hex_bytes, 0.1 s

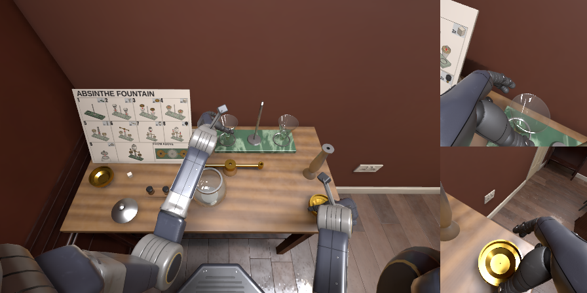R 363 676 242, -6 94 34, 99 0 17, 96, tips 15 -12 123, 24 105 125, 6 107 125, -10 40 66, -21 39 60. L 5 585 533, 57 67 47, 64 -1 -77, 92, tips 15 7 124, 24 -101 125, 6 -100 125, -10 -40 66, -21 -40 59. Base. Head 0 54. Camera 734, 0 81 59, 100 0 0

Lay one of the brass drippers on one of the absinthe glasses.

7F77FD8708008008000008008008008008008008008008008008008008008008007B386E7278317C37B201D800800800800800800800800800800800800800800800800800800800800
